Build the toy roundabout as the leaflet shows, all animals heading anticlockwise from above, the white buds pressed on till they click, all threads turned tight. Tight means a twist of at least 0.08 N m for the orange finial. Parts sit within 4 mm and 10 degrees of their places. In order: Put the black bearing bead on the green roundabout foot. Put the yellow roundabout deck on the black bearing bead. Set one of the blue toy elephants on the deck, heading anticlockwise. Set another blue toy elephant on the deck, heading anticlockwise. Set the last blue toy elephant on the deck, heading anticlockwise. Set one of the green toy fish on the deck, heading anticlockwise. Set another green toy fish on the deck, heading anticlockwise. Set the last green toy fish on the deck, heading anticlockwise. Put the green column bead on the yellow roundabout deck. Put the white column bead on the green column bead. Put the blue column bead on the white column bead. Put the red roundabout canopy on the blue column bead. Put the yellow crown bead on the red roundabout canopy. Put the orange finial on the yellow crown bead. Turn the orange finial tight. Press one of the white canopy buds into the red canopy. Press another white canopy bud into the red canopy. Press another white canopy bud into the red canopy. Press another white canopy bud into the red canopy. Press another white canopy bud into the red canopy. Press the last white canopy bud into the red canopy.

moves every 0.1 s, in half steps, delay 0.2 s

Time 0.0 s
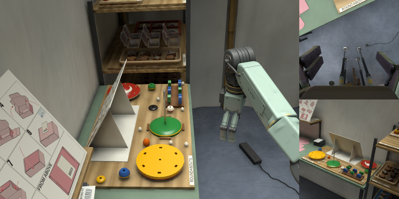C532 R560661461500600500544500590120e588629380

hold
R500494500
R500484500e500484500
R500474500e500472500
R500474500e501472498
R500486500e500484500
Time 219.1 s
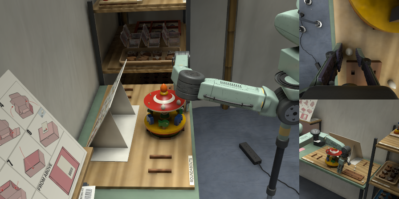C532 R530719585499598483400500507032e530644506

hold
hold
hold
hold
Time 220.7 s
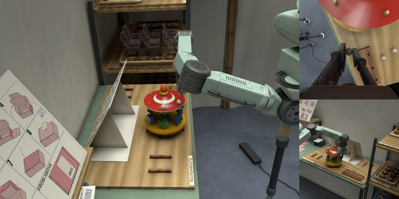C532 R529689580493599487412500548015e533631498

R484456425497564501500
R482482424497556501500
R486500444497538501500
R491504464497522501500
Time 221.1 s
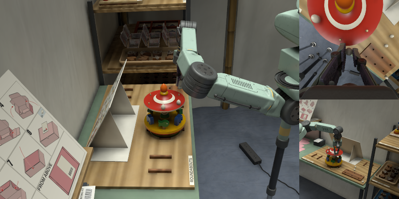C532 R526675566486599492444499583015e535627483

R497504483497510501500
R498502495
hold
hold
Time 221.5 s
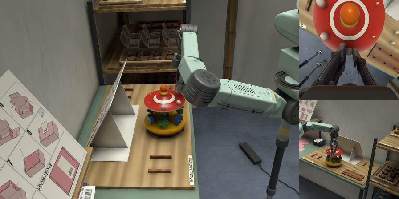C532 R525676559484598493458500591015e536629473

R502502501
R502506501
R501510503
R499512502
R500514500
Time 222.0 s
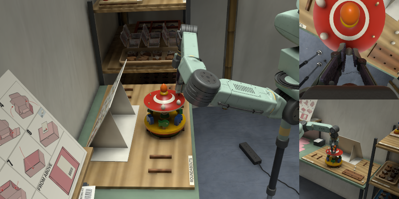C532 R525677559484598493458500591015e536629474

R501514498
R500508500
hold
hold
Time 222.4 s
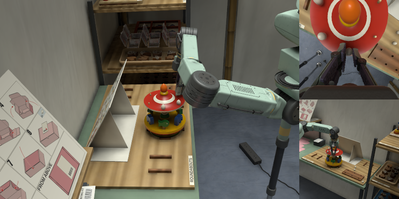C532 R525679559484598493458500591015e536630473

hold
R500504500
R500510500
R500514500
R500516500
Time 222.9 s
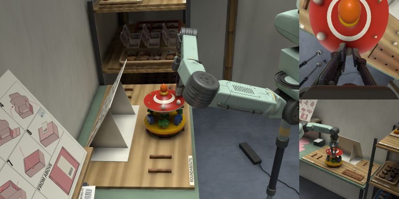C532 R525680559484598493458500591015e535630473

hold
hold
hold
R500502500
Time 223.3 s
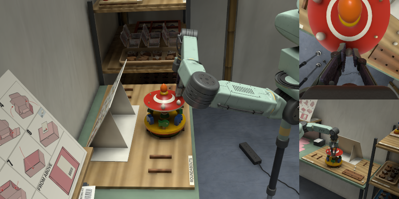C532 R525681559483598493458499591016e535631473

R500492500
R500490500
hold
hold
hold
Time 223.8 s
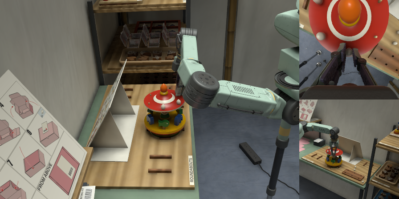C532 R525680559484599493458500591015e535630473

R500500500500500500516
hold
hold
hold
hold
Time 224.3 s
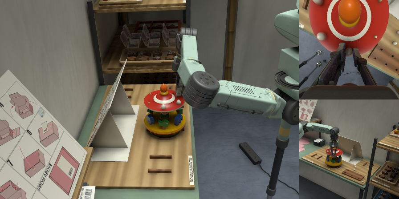C532 R525680559484599493458500591020e535630473

hold
R500498500
R504482502
R503464508
R491464531500488500500
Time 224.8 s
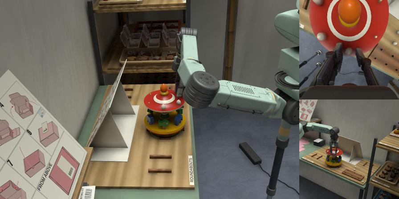C532 R525680559484598493458500591032e536630473

R477476560501474498500
R466492581501462498500
R460504589501454498500
R460522589503452499500
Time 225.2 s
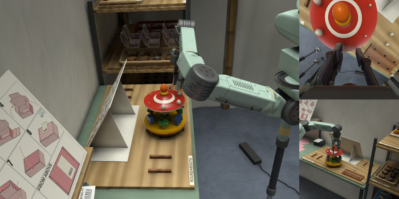C532 R522673566486599492449500586032e536626482

R460542588502452501500
R462558580502456501500
R467570575500458500500
R469578567499460502500
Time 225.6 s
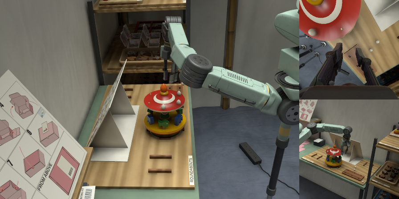C532 R514677585491599488423501563032e535628504

R470582563501460503500
R471582562501460503500
R472578560498462504500
R478570554498466504500
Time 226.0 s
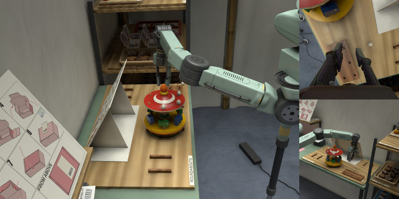C532 R507693600496599485407501536032e536638523

R481558542499472502500
R487538527499482502500
R493522514499490502500
R497510505501496503500
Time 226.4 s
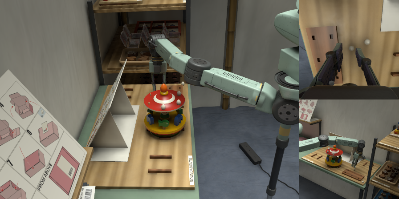C532 R502707611499598483401501512032e542649541

R497504501
hold
hold
R499520497
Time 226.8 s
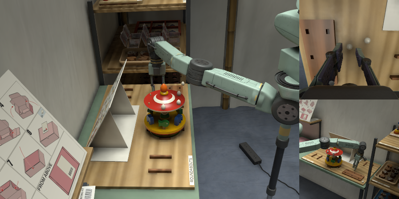C532 R501710613499598483400500507032e544651544

R498538495500498500500
R499542493
R499532493
R500516496
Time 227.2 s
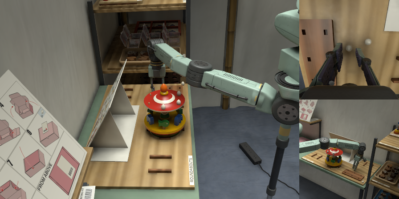C532 R500714613499598483400500506032e543653543

R500506500
hold
hold
R500500500500500500477
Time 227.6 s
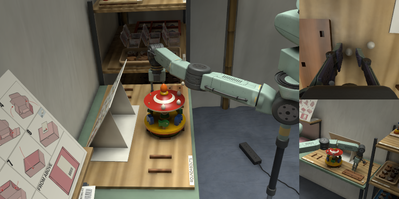C532 R500719612499598483400500506032e542655542

hold
hold
hold
hold
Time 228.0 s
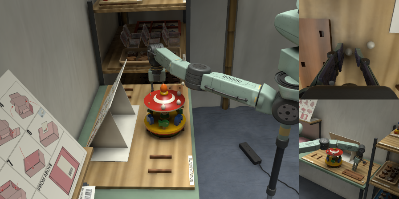C532 R500719612499598483400500506024e542655542

hold
R500496500
R501478498
R502458496
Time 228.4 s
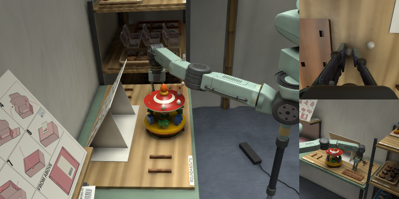C532 R500719612499598483400500506016e542655542

R504438484500504500500
R506426470500508500500
R507416454500510500500
R511406443501510498500
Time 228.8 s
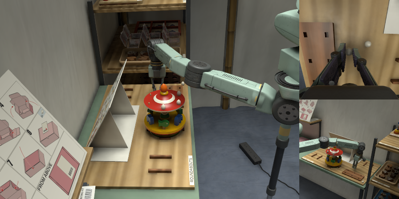C532 R501710610498598483400500507016e541650539

R513408435499510497500
R513412430498512499500
R514422422498512499500
R517434412499512497500
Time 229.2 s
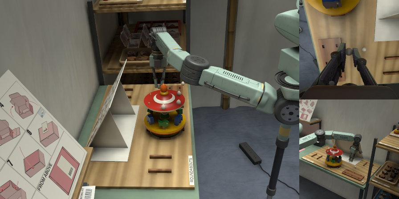C532 R503691598497599484401499515016e536638524

R518454406499514497500
R517478412499512497500
R514492433498508499500
R508500457498506499500
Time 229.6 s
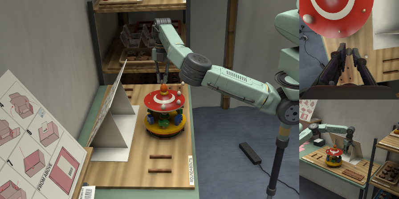C532 R507677580495599484403499525016e535628504

R504502479
R501502494
hold
hold
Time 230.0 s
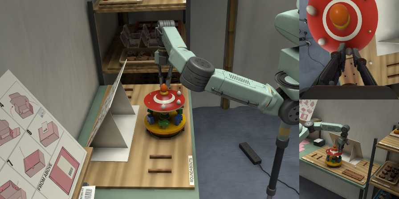C532 R509676570494598484405499530016e535626493

R499504502
R501508503
R502510501
R500512500
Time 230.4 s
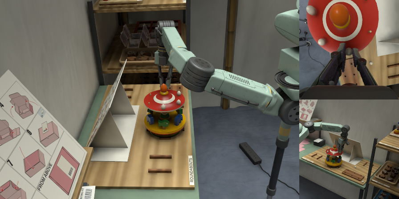C532 R509677570495598483404500530016e535626493

R498514499
R500512500
R500506500
R500502500
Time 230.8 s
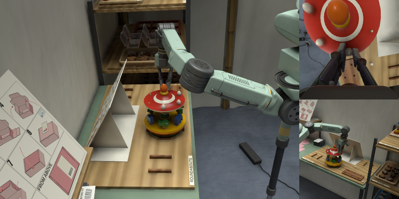C532 R509679570494598483404500530016e534627492

hold
hold
R500506500
R500510500
R500512500
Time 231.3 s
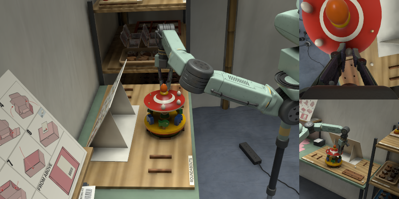C532 R509680570494598483404500530016e534628492

R500516500
hold
R500514500
hold
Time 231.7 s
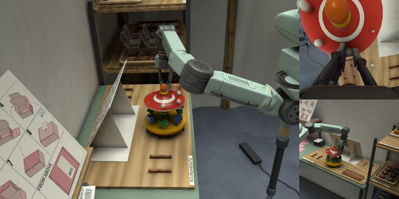C532 R509681570494598483405499530016e534628492

hold
R500502500
R500492500
R500490500
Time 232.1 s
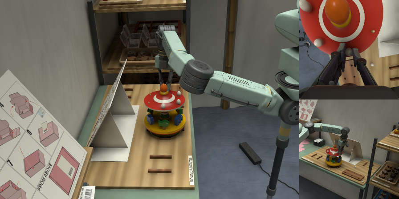C532 R509681570494598483405499530016e534628492

hold
hold
hold
R500500500500500500516
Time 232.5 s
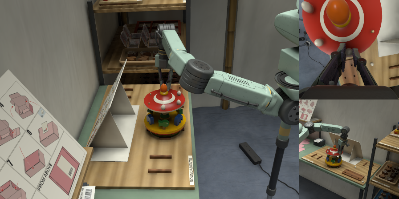C532 R509680570495599484404500530016e534628492

hold
hold
hold
hold
hold
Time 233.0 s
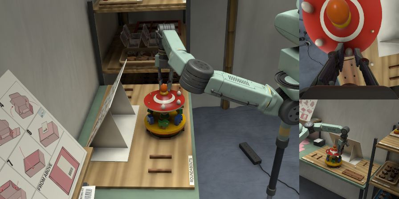C532 R509680570495599484404500530028e534628492

R499496502
R500480504
R498466513
R487466534500506500500
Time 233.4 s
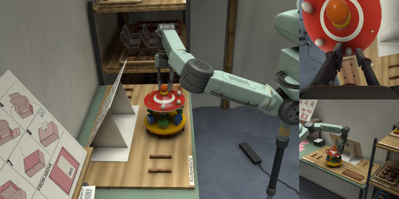C532 R509679570495599484404500530032e534628492

R472476560500512500500
R461500577500518500500
R459524582500522500500
R460550576500522500500
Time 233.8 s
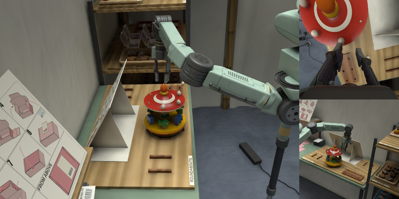C532 R505673579494599484406500535032e535626501

R465570565502518501500
R468582560501518503500
R471588553501518503500
R472590551501518503500
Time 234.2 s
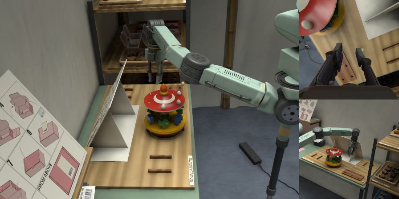C532 R497684595493599485413501549032e536634519

R474586547501516503500
R478576540502514501500
R481562533502512501500
R487542521501508503500
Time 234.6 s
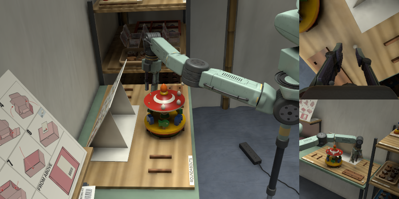C532 R491702605491599486419501559032e538645532

R496522513499506502500
R497508505
hold
hold
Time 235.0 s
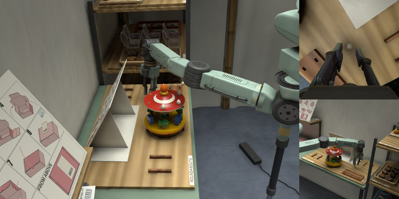C532 R489710609490598486423501564032e541651539

R496520496502500501500
R494538495
R494542495502500501500
R497534496
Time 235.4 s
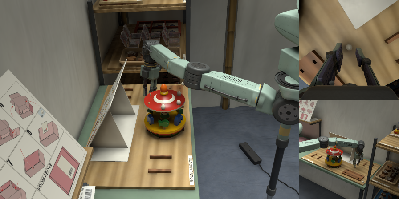C532 R488713609489598487423500564032e540652539

R497518496
hold
hold
hold
